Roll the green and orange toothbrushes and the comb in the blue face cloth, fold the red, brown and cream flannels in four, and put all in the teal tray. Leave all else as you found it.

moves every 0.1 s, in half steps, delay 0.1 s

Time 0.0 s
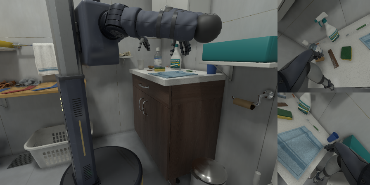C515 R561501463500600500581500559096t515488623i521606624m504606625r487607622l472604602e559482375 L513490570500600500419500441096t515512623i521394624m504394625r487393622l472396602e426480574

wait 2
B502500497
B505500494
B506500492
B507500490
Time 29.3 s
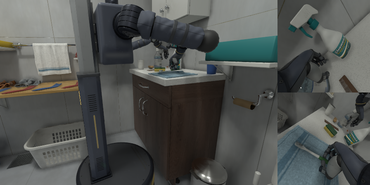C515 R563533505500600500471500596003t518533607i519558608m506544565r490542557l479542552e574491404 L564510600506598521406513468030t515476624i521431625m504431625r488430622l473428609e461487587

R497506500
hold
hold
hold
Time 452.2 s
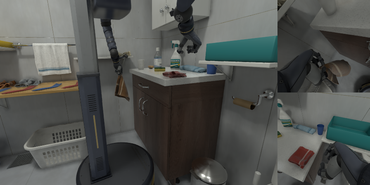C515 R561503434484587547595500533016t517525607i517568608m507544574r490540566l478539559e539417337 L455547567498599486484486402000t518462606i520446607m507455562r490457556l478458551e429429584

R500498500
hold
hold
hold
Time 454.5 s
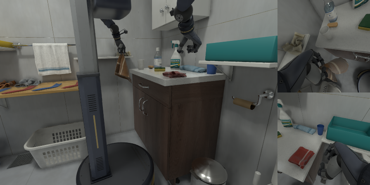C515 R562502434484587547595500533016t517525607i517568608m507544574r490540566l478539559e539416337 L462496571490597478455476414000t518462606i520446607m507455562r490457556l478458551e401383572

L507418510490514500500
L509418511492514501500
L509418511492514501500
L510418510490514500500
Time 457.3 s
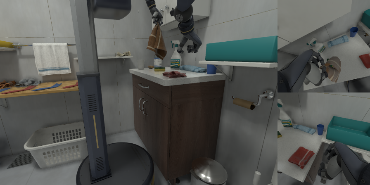C515 R562502434484587547595500533016t517525607i517568608m507544574r490540566l478539559e539416337 L541447540484596477416474452000t518462606i520446607m507455562r490457556l478458551e467354572

L532508452506498495500e551520497
L526508464e537518500
L516504477502500497500e526516501
L508502486e515514503
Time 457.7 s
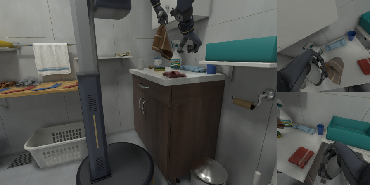C515 R562502434484587547595500533016t517525607i517568608m507544574r490540566l478539559e539416337 L548449531487597480416478450000t518462606i520446607m507455562r490457556l478458551e477358572

L502502494500500497500
hold
hold
hold
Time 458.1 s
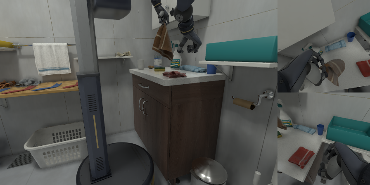C515 R561502434484587547595500533016t517525607i517568608m507544574r490540566l478539559e539416337 L548449529488597480416480450000t518462606i520446607m507455562r490457556l478458551e477360572

hold
hold
hold
hold
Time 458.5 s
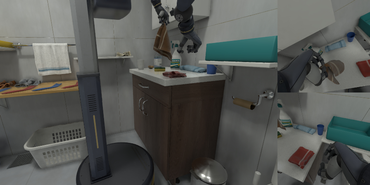C515 R562502434484587547595500533016t517525607i517568608m507544574r490540566l478539559e539416337 L548449529488597480416480450000t518462606i520446607m507455562r490457556l478458551e477360572

hold
hold
hold
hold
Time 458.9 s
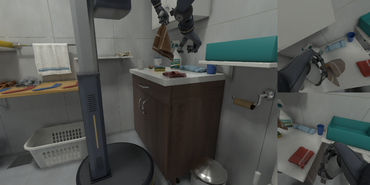C515 R562502434484587547595500533016t517525607i517568608m507544574r490540566l478539559e539416337 L548449529488597480416480450000t518462606i520446607m507455562r490457556l478458551e477360572

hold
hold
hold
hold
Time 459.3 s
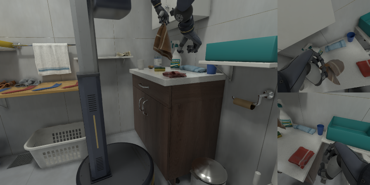C515 R562502434484587547595500533016t517525607i517568608m507544574r490540566l478539559e539416337 L548449529488597480416480450000t518462606i520446607m507455562r490457556l478458551e477360572

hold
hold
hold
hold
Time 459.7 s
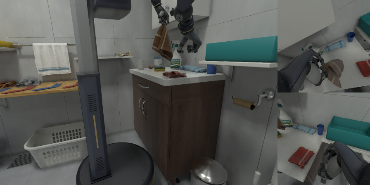C515 R562502434484587547595500533016t517525607i517568608m507544574r490540566l478539559e539416337 L548449529488597480416480450000t518462606i520446607m507455562r490457556l478458551e477360572

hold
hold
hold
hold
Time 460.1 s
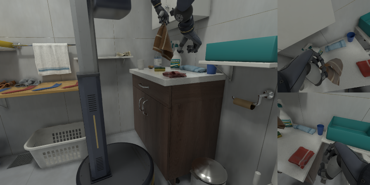C515 R562502434484587547595500533016t517525607i517568608m507544574r490540566l478539559e539416337 L548449529488597480416480450000t518462606i520446607m507455562r490457556l478458551e477360572

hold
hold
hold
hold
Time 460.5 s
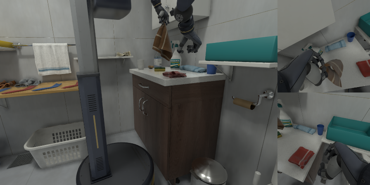C515 R562502434484587547595500533016t517525607i517568608m507544574r490540566l478539559e539416337 L548449529488597480416480450000t518462606i520446607m507455562r490457556l478458551e477360572

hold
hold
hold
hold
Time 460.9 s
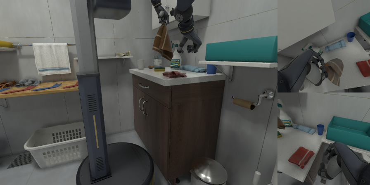C515 R562502434484587547595500533016t517525607i517568608m507544574r490540566l478539559e539416337 L548449529488597480416480450000t518462606i520446607m507455562r490457556l478458551e477360572

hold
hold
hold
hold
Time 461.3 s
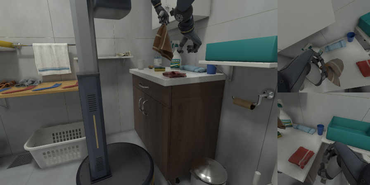C515 R562502434484587547595500533016t517525607i517568608m507544574r490540566l478539559e539416337 L548449529488597480416480450000t518462606i520446607m507455562r490457556l478458551e477360572

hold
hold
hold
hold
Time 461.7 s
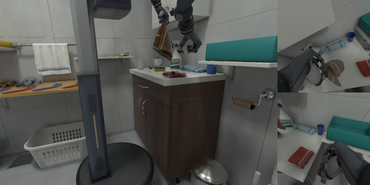C515 R562502434484587547595500533016t517525607i517568608m507544574r490540566l478539559e539416337 L548449529488597480416480450000t518462606i520446607m507455562r490457556l478458551e477360572

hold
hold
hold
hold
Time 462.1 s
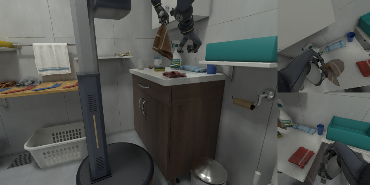C515 R562502434484587547595500533016t517525607i517568608m507544574r490540566l478539559e539416337 L548449529488597480416480450000t518462606i520446607m507455562r490457556l478458551e477360572

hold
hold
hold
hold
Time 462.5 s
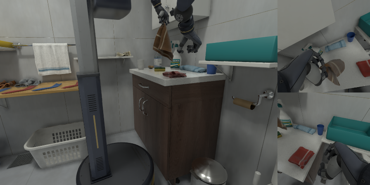C515 R562502434484587547595500533016t517525607i517568608m507544574r490540566l478539559e539416337 L548449529488597480416480450000t518462606i520446607m507455562r490457556l478458551e477360572

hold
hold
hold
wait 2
L499496504500498500500
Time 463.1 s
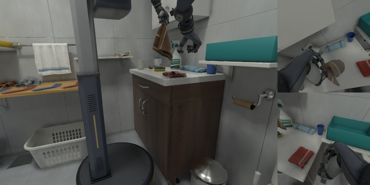C515 R562502434484587547595500533016t517525607i517568608m507544574r490540566l478539559e539416337 L548449529488597480416479450000t518462606i520446607m507455562r490457556l478458551e477360572

L496492516499496502500
L492488531499492502500
L489482546500488500500
L481474560500484500500
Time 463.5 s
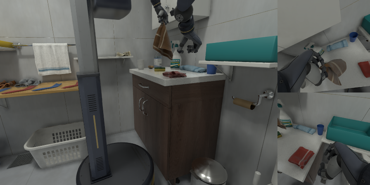C515 R562502434484587547595500533016t517525607i517568608m507544574r490540566l478539559e539416337 L547447536489597479419479445000t518462606i520446607m507455562r490457556l478458551e472360574

L475468573497480500500e433498518
L466466581497476500500e424500517
L456462584497472500500e417506516
L449464584496470502500e414512517
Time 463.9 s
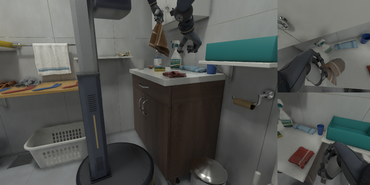C515 R562502434484587547595500533016t517525607i517568608m507544574r490540566l478539559e539416337 L538438555494596474432477430000t518462606i520446607m507455562r490457556l478458551e455360578

L444468581496470499500e413518514
L439472574497470500500e413524511
L434480564497470500500e418534508
L434488554496472499500e422542506
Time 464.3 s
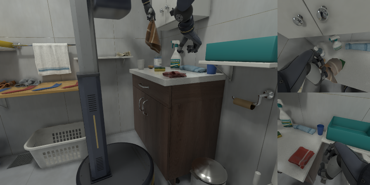C515 R562502434484587547595500533016t517525607i517568608m507544574r490540566l478539559e539416337 L525433570501595470450475417000t518462606i520446607m507455562r490457556l478458551e435366581

L436494540496474499500t501490495
L441502527497476500500
L449512515497480500500
L459518502496486499500e462564505
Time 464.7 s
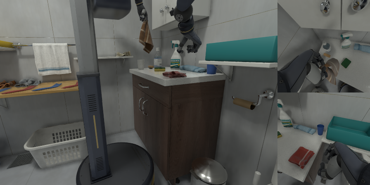C515 R561502434484587547595500533016t517525607i517568608m507544574r490540566l478539559e539416337 L513434575508594467463472411000t517461606i520446607m507455562r490457556l478458551e421381583

L469520488496490499500e476564505
L479520475496494499500e489574509
L489520467496498499500e503582512
L497516466497502500500e513578512
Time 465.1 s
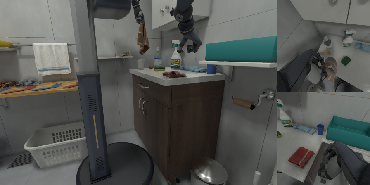C515 R561502434484587547595500533016t517525607i517568608m507544574r490540566l478539559e539416337 L510438570510593464466470411000t517461607i520446607m507455562r490457556l478458551e418397585

L502514467497506500500e522566511
L509512464496508499500e529554508
L511506461496510499500e531550508
L512502459497512500500e537540507
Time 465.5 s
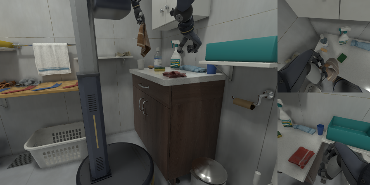C515 R561502434484587547595500533016t517525607i517568608m507544574r490540566l478539559e539417337 L511440562509592461461467414000t517461607i520446607m507455562r490457556l478458551e424410587

L512502459497512500500
L513500465497512498500
L511498471497510498500
L508498476498508499500e526514501
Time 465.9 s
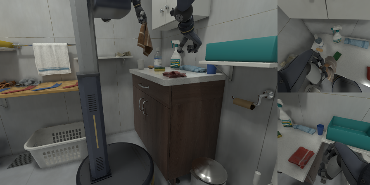C515 R562502434484587547595500533016t517525607i517568608m507544574r490540566l478539559e539416337 L514440554506591459454466418000t518461607i520446607m507455562r490457556l478458551e431417587

L504498484e519504501
L503498492500502500500
hold
hold
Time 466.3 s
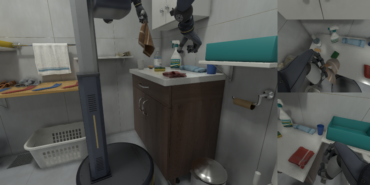C515 R562502434484587547595500533016t517525607i517568608m507544574r490540566l478539559e539416337 L515440552505591459452466419000t518461607i520446607m507455562r490457556l478458551e434418588

hold
hold
hold
hold
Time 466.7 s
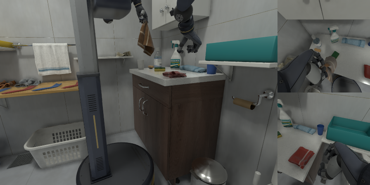C515 R562502434484587547595500533016t517525607i517568608m507544574r490540566l478539559e539416337 L515440552505591459452466419000t518461607i520446607m507455562r490457556l478458551e434418588

hold
L501500498
L504502495
L510504490500496503500e525508503
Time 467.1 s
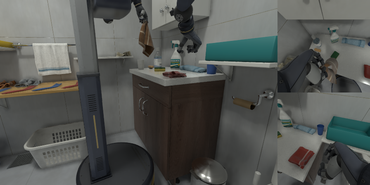C515 R561502434484587547595500533016t517525607i517568608m507544574r490540566l478539559e539416337 L515440551505591459452466419000t518461607i520446607m507455562r490457556l478458551e435419588

L515506486500494503500e535510503
L522508484502494501500e544514500
L526510477503492502500e556514501
L531512471502490504500e567508499
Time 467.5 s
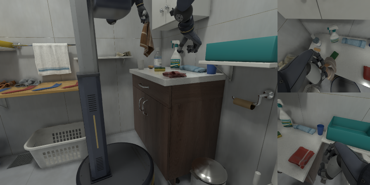C515 R561502434484587547595500533016t517525607i517568608m507544574r490540566l478539559e539416337 L520442547506592460458466416000t517461607i520446607m507455562r490457556l478458551e445421588

L535512466504490505500e574502499
L537512462504488505500e580496496
L539512456503486507500e586488490
L541512453503486507500e585478488
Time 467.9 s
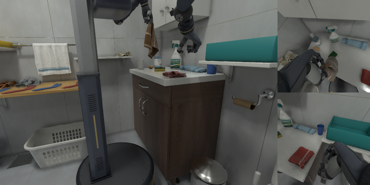C515 R562502434484587547595500533016t517525607i517568608m507544574r490540566l478539559e539416337 L529445538505593463468466412000t517461607i520446607m507455562r490457556l478458551e462421587

L541512453503484507500i501508496e586468483
L539512452504482508500e584458482
L537512455504480508500e576448481
L535510461503478507500e565442478
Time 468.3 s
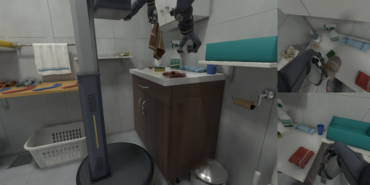C515 R562502434484587547595500533016t517525607i517568608m507544574r490540566l478539559e539416337 L538448529505594466483468407000t517461607i521446607m507455562r490457556l478458551e481412583

L534510470503478507500e555440478
Re502500501 L530510482501476508500e546440477
L525508493501474508500e536442477
L522504504500476507500e524444480
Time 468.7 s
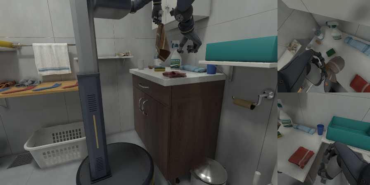C515 R562502434484587547595500533016t517525607i517568608m507544574r490540566l478539559e539416337 L544450526505595469503469405000t517461607i521446607m507455562r490457556l478458551e491399578

L520500510501478506500e515450486
L515498513501480506500e507456490
L511498515499484504500e504468491
L508496513499490502500e502482494
